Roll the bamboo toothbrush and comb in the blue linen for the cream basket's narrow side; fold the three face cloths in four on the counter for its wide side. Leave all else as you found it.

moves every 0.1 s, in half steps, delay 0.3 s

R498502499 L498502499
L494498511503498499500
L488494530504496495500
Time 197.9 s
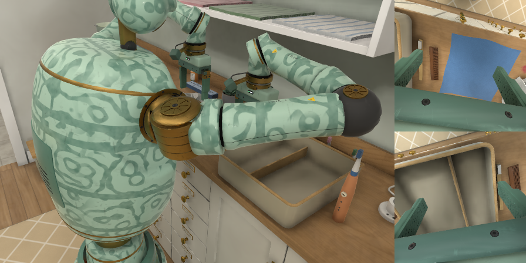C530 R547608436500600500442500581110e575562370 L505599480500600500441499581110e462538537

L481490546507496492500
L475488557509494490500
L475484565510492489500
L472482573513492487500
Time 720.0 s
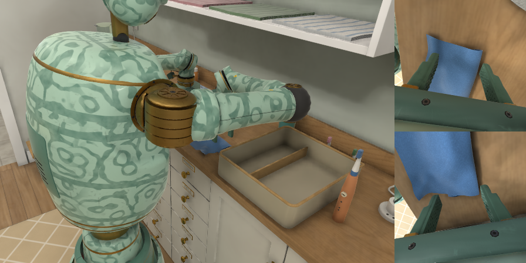C530 R532645482500600500584500555061e564581418 L497644529499600500583501556065e431602555

R499516497 L501516503
R501506498500498500503
R500502500500498500503 L498502499
hold
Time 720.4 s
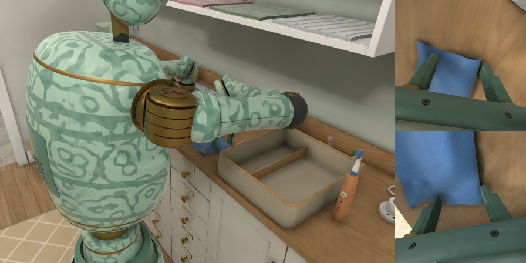C530 R532651481500600500583500556061e564585418 L498650531499600500582501557065e431606553

hold
hold
hold
R498504499 L500504500
R500508500 L500508500
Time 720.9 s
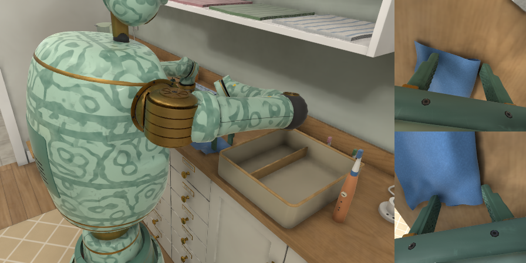C530 R532651481500600499582500557064e564585418 L498650531499600500582501557065e431606553

R501510498 L500510500
R499510497 L500510500
R498510499500502500497 L500510500
R500510500500502500496 L500508500
R500508500 L498508499
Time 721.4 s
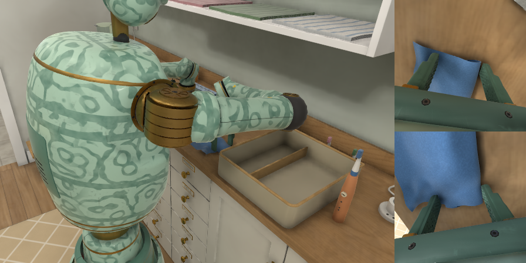C530 R532653481500600500582500557064e564586418 L498652531499600500582501557065e431607553

R501508498500500500503
L500504500
R500502500 L500502500
hold
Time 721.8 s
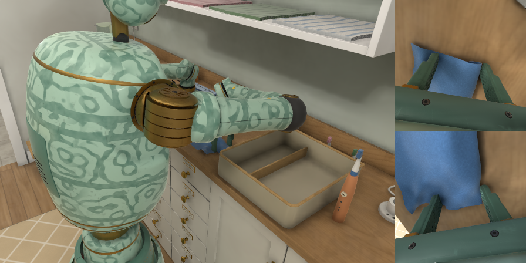C530 R532654481500600500583500556060e563586418 L498653531499600500582501557065e430607553

hold
hold
hold
hold
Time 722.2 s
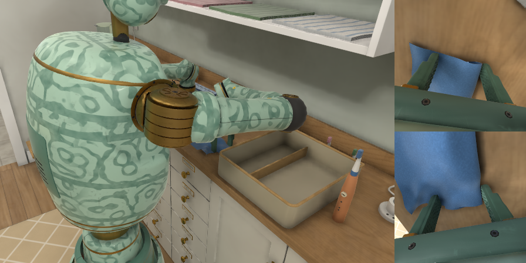C530 R532654481500600499583500556063e563586418 L498653531499600500582501557065e430607553

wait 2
L500504500
R499504497 L500506500
R498506499 L500508500
R500506500
L500506500
hold
